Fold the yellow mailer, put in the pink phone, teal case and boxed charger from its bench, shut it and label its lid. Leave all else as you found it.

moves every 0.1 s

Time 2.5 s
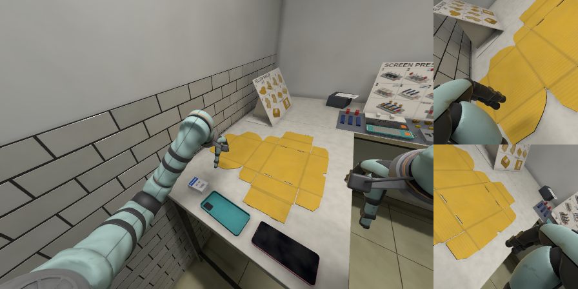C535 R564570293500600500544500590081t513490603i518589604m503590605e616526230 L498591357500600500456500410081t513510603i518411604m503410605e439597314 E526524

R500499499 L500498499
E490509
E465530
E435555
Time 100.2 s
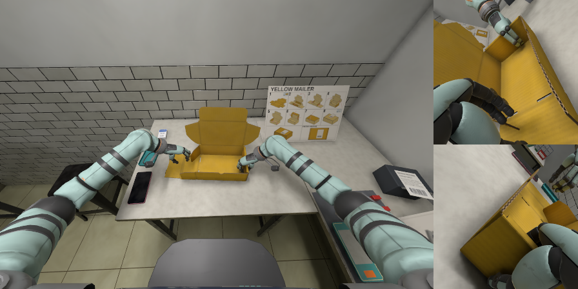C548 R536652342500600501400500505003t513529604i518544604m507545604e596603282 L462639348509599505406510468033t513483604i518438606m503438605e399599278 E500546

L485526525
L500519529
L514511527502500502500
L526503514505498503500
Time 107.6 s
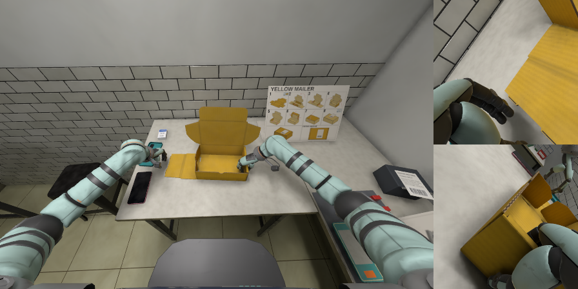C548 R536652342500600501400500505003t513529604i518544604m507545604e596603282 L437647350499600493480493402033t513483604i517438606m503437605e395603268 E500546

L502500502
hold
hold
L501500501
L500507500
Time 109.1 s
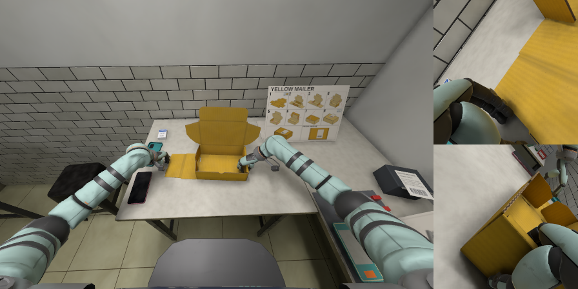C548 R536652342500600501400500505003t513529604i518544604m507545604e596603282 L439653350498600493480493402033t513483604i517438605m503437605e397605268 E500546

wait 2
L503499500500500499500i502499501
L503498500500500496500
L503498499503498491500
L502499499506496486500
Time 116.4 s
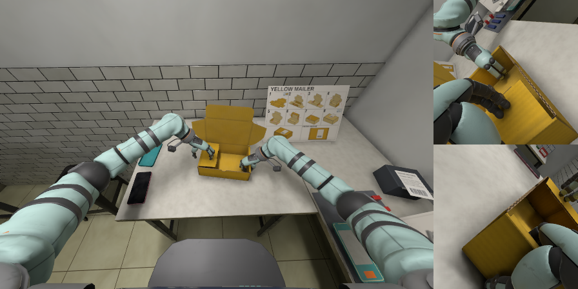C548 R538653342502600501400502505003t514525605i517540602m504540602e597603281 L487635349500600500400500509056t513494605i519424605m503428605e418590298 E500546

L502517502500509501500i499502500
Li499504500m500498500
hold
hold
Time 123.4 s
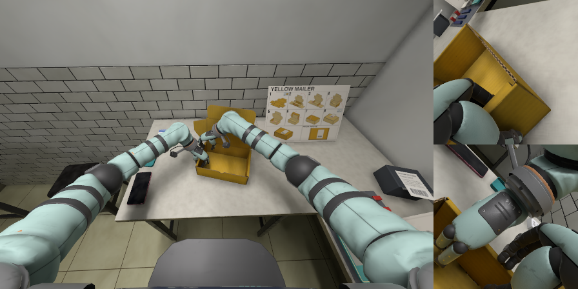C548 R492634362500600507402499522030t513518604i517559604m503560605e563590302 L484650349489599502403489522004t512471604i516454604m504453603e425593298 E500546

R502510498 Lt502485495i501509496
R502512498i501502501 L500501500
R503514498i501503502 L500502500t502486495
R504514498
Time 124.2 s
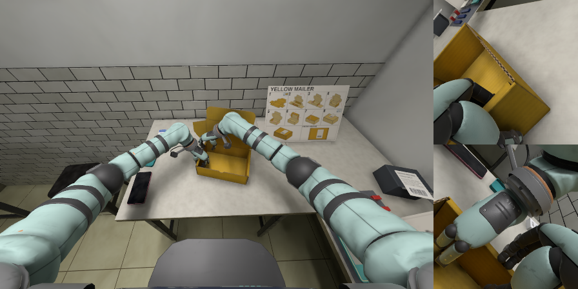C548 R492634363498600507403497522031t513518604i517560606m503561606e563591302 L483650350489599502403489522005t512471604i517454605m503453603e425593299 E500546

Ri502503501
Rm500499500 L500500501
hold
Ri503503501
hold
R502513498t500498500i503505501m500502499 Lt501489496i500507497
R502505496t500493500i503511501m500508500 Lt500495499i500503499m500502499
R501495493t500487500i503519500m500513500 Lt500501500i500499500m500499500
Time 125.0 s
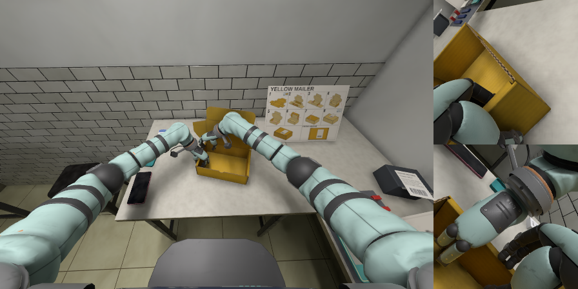C548 R493634362499600507403497522035t513516604i518564605m503563605e564591302 L483650349489599502403489522005t513471604i518454605m503453603e425593298 E500546

R500485490t500484500i503525498m500516500
R503478489500500498500t500482500i500523497m500518500 Lt500501500i500498500m500498500
R517481484500503499500t500483499i498512499m500517500 Lt500502500i500497500m500497500
R534486478499506500500i497502500 L500498497t500504500i500495500m500495500
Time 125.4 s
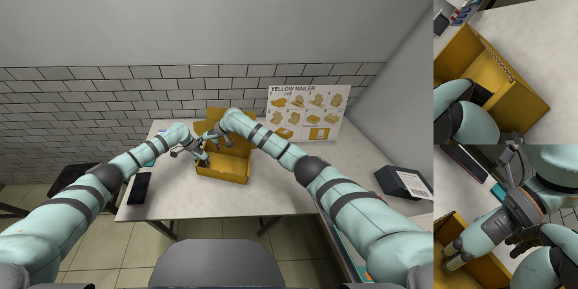C548 R496627356502600507403500524081t513495605i520591603m503584606e572590300 L484650349489599502403489522010t512473604i518451605m503451603e425593297 E500546

R543490475498507500500i498498501 Lt500510500i500488500m500489501
R546492475498507500500 Lt500515500i500484500m500484501
R546493475498507501500 L501500499t500518500i500481500m500482501
R544493475498507500500 L500501498t500519500i500481500m500481501
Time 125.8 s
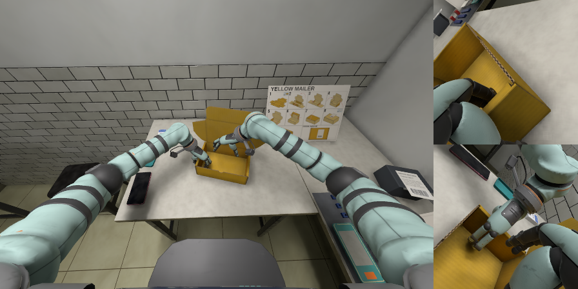C548 R515624346501600505406499535081t513490603i518590604m503589605e592592292 L483651349489599502403489522040t512487604i518435605m503435604e424593297 E500546

R544493475498507500500 Lt500519500i500481500m500481500
R544493475498507500500 Lt500517499i500483499m500481500
R545493475498507500500 L500497499t500512499
R545492475498507501500e536492466
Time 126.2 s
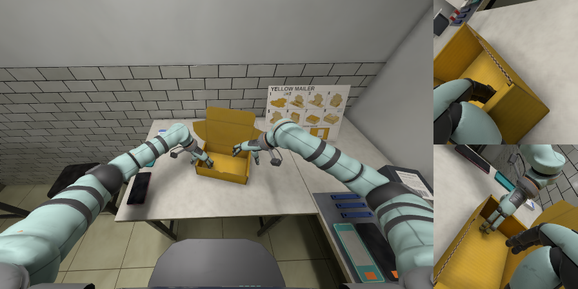C548 R534621335501600503411500545081t513490603i518589604m503589605e611589280 L483651348489599502403489522081t512509604i518413604m503412605e424594297 E500546

R545492475498507501500 L500497499i500498500
R545493475498507500500 L499496499
R544493475498507500500 L499481499
R543492476499507500500 L500462499
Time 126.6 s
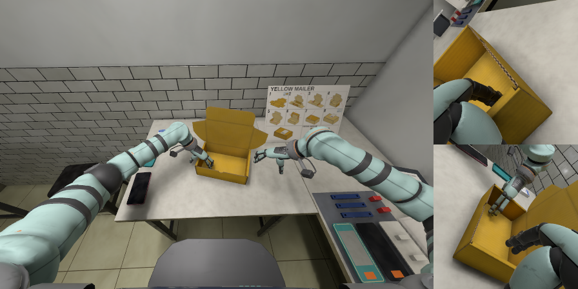C548 R554618325500600501416500554081t513490603i518589604m503589605e626583262 L483647349489599502403489522081t512511603i518411604m503410605e423592298 E500546

R528494483499505500500 L500453499
R510497493 L498452499
L488462496499499499500
L475475491499497498500
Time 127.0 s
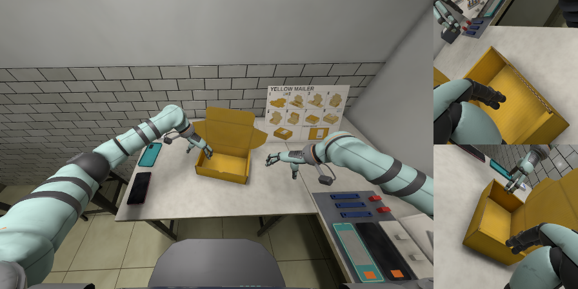C548 R561617321500600500419500558081t513490603i518589604m503589605e630578255 L481628348489599502403489522081t512511603i518411604m503410605e416584301 E500546

L463488485499495498500
L456497481499494498500
L453503480499493498500
L453506480499493498500
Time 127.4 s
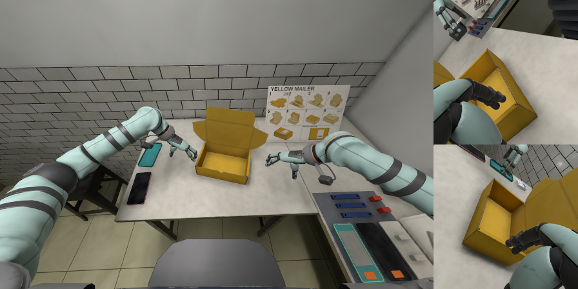C548 R561617321500600500418500558081t513490603i518589604m503589605e631578255 L464626341492600501401492513081t512511603i518411604m503410605e399583290 E500546

L454509480499494498500
L455510481500495498500
L455511481500495498500
L455511481499495498500
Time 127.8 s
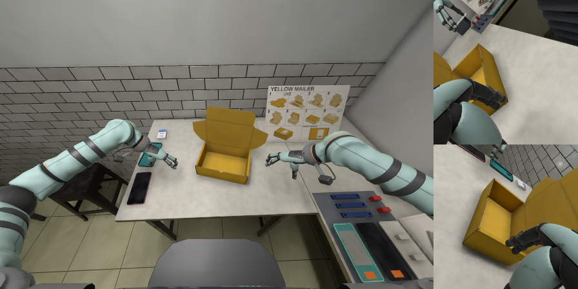C548 R561617321500600500419500558081t513490603i518589604m503589605e631578255 L444631333496600500400496504081t512511603i518411604m503410605e385584275 E500546

L455511480499495498500
L456511480500495499500
L456512480500495499500
L457511480500495499500
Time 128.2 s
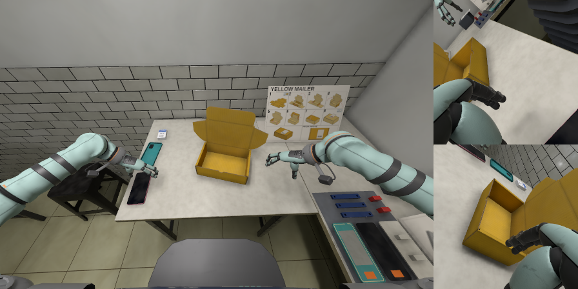C548 R561617321500600500419500558081t513490603i518589604m503589605e631578256 L424636325499600500400499496081t512511603i518411604m503410605e376581260 E500546

L471507486500497499500
L490502495
hold
hold
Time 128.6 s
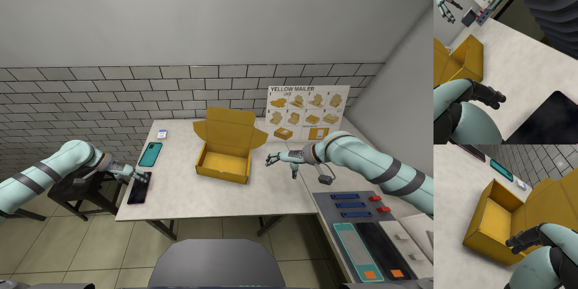C548 R561617321500600500419500558081t513490603i518589604m503589605e631578256 L417638322500600500400500493081t512511603i518411604m503410605e374580255 E500546

R501499499
hold
hold
R501499498
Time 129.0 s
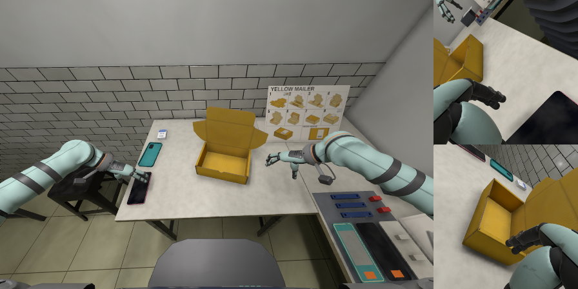C548 R561617321500600500419500558081t513490603i518589604m503589605e631578256 L417638321500600500400500493081t512511603i518411604m503410605e374580255 E500546

hold
hold
L500519500
L500537501500499500500
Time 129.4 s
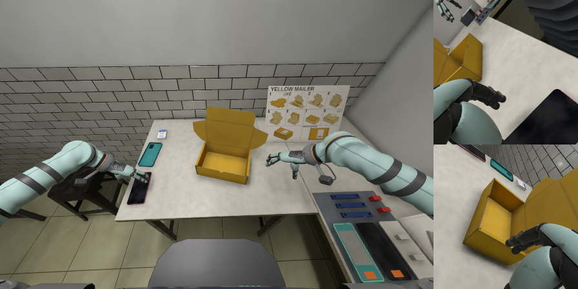C548 R562617321500600500419500558081t513490603i518589604m503589605e631578255 L417642322500600500400500493081t512511603i518411604m503410605e375582255 E500546

L500533501
L500522500
L500510499
hold
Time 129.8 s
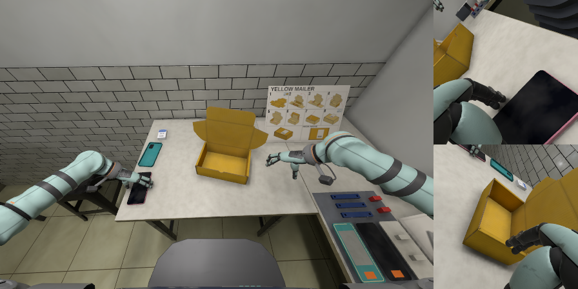C548 R562617321500600500419500558081t513490603i518589604m503589605e631578255 L417653322500600499400500493081t512511603i518411604m503410605e379589255 E500546

hold
hold
Lt500492502i500502501m500504501
Lt500490501i500508501m500509500
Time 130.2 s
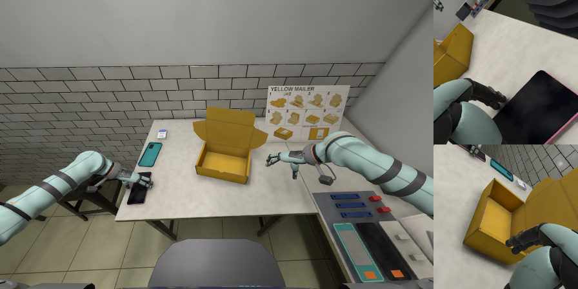C548 R562617321500600500419500558081t513490603i518589604m503589605e631578255 L417653322500600499400500493081t512507604i518412605m503412605e378589256 E500546

Li500511501m500512500
Lt500495500i500505500m500504500
Li500499500
Lt500494501i500501501m500501500
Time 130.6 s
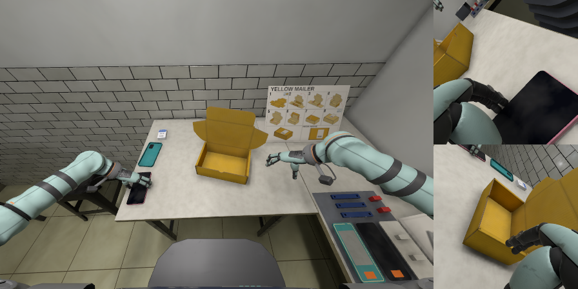C548 R562617321500600500419500558081t513490603i518589604m503589605e631578255 L417653322500600499400500493071t512502604i518418605m503418605e378589256 E500546

Lt501489501i500506501m500503500
Lt501487501i499509501m500505500
hold
Lt500487501m500506500
Li500508501
L500495499
L501489499
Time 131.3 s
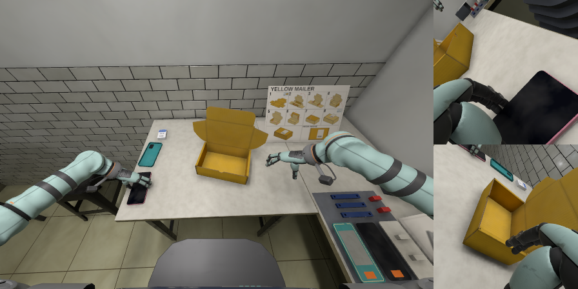C548 R562617321500600500419500558081t513490603i518589604m503589605e631578255 L417652322500600499400500493067t513500605i518420606m503420605e378589255 E500546

L504479500500499500500
L508472501500497500500t501491500i500505500
L523473505500491500500t500509499i500496499m500499500
L536478508500486500500
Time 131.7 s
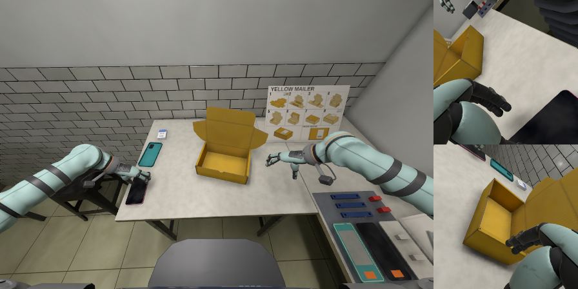C548 R562617321500600500419500558081t513490603i518589604m503589605e631578255 L422642324499600500401499486050t513488606i518427606m503425605e376584256 E500546

L527487506500490499500i500496499
Lm500499500
L501499499
hold
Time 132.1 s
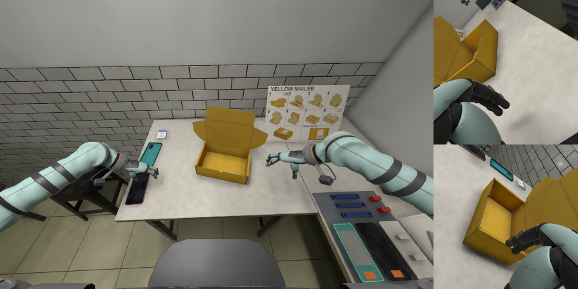C548 R562617321500600500419500558081t513490603i518589604m503589605e631578255 L429639325500600499403500477062t513498605i518423605m503423605e376584257 E500546

L500497499t500505500i500496500m500496500
L500493499t500510500i500490500m500490500
L500490499t500511499m500488500
L500493499i500493499
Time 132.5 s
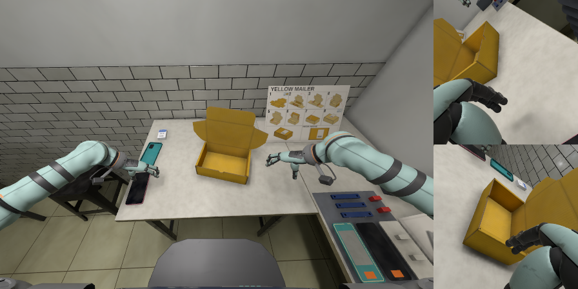C548 R562617321500600500419500558081t513490603i518589604m503589605e631578255 L429637325500600499403500477080t513507604i518414605m503414606e376582257 E500546

Lt500504499
hold
hold
hold
L484508495500506500500t500499500i500501500m500501500
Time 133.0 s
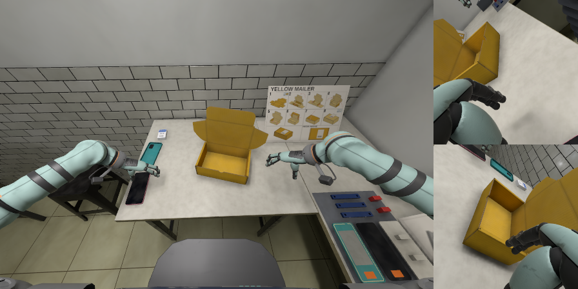C548 R562617321500600500419500558081t513490603i518589604m503589605e631578255 L429637325500600499403500477081t512511603i518411604m503410605e376582257 E500546

L469518491501511500500
L469525491501511500500
L478526493500508500500
L489521495500504500500
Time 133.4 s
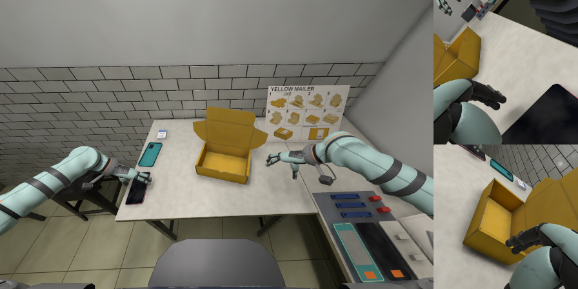C548 R562617321500600500419500558081t513490603i518589604m503589605e631578255 L417647322501600500400501492081t513510603i518412604m503411605e377586255 E500546

L497514498
L500510499
L501507499
L501504499
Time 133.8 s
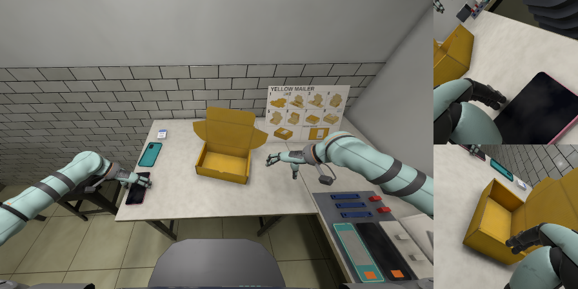C548 R562617321500600500419500558081t513490603i518589604m503589605e631578255 L416653322500600500400500493081t513510603i518412604m503411605e378589255 E500546

hold
hold
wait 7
Lt500498501i500501501m500501500
Lt500490501i500508501m500506500
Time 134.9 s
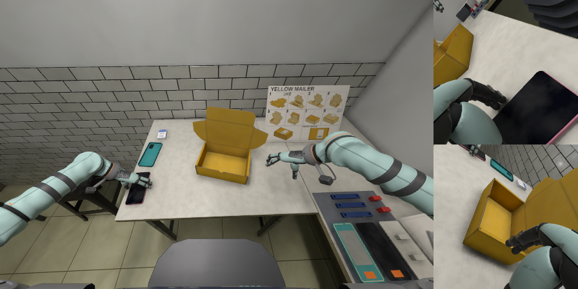C548 R562617321500600500419500558081t513490603i518589604m503589605e631578255 L416653322501600500400501493081t513510603i518412604m503411605e378589255 E500546

Lt500491501m500512500
hold
Lt500501500i500504500m500506500
Lt500498500i500501500m500500501
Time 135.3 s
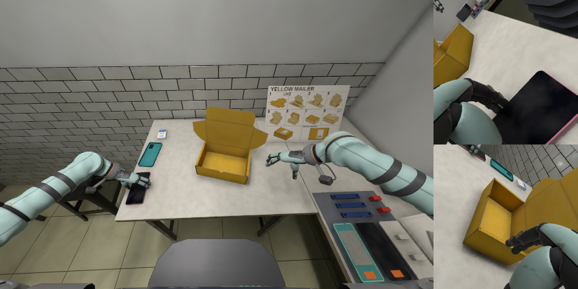C548 R562617321500600500419500558081t513490603i518589604m503589605e631578255 L416653322501600500400501493070t513503604i518420605m503420605e378589255 E500546

Lt500489501i500505501m500502500
Lt501480501i500509501m500504500
Lt501478500i500513501m500507500
Lt501480500
Li499514501m500508500
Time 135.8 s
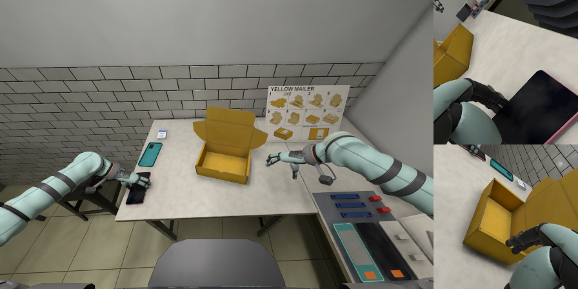C548 R562617321500600500419500558081t513490603i518589604m503589605e631578255 L416653322501600500400501493067t513499605i518420606m503420605e378589255 E500546

hold
hold
L500495499
L500489499
L502479500500499500500
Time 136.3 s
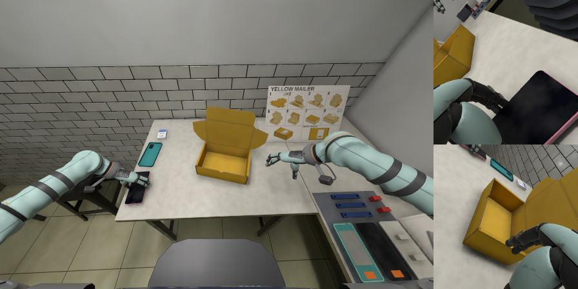C548 R562617321500600500419500558081t513490603i518589604m503589605e631578255 L416650322500600500400500493067t513500605i517420606m503420605e378588255 E500546

L507471501500497500500
L522471504500492500500
L538475508500486500500
L546478510500483500500
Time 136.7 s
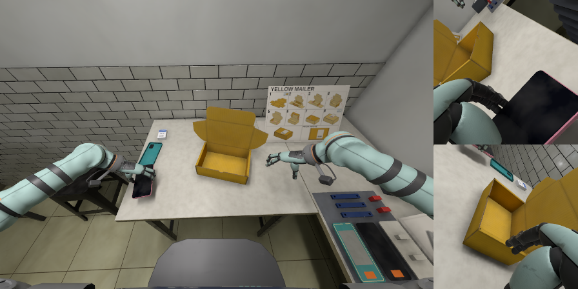C548 R562617321500600500419500558081t513490603i518589604m503589605e631578255 L428640325500600500403500477067t513500605i517420606m503420605e376583256 E500546

L548479511500482500500
L548481511500482500500
L548482511501482499500
L548483511501482499500e516511523
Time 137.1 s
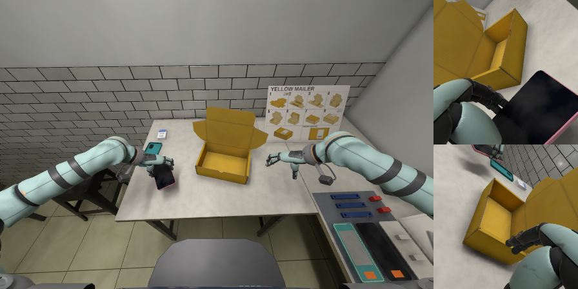C548 R562617321500600500419500558081t513490603i518589604m503589605e631578255 L449632330500600500413500451067t513500605i517420606m503420605e379584264 E500546

L548484511500482499500e522515527
L549485512500482499500
L549487512501481500500
L549489512501481500500t499480499
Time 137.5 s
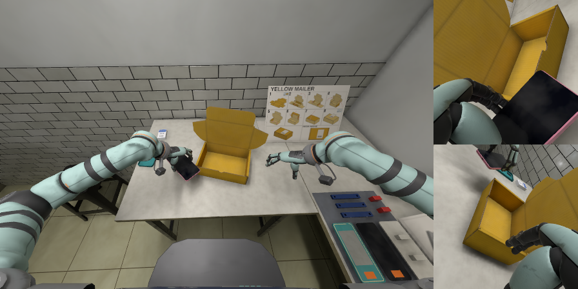C548 R562617321500600500419500558081t513490603i518589604m503589605e631578255 L470627335499600500430500429067t513500605i517420606m503420605e390590277 E500546

L549491513500482499500
L549494514500482499500
L549497514501482500500e553515526
L548500515501482500500
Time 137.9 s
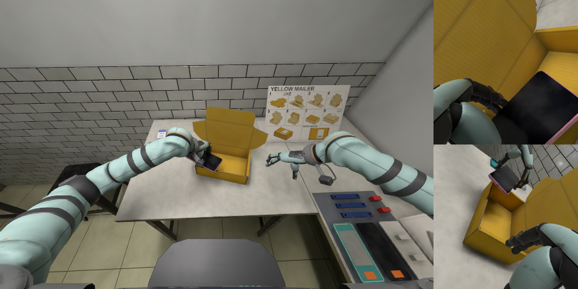C548 R562617320500600500419500558081t513490603i518589604m503589605e631578255 L492625342500600500452500413067t512500604i517421606m503420605e411595290 E500546

L547503516500481500500
L547505517500481500500
L543506515500483500500t502480500
L525504508501490500500
